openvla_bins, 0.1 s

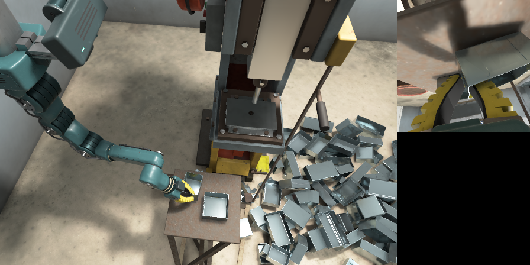R -31 271 1095, 63 47 62, 9 -83 54, 0. Camera 1109, 1 -55 -84

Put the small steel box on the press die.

131 118 113 128 128 128 0
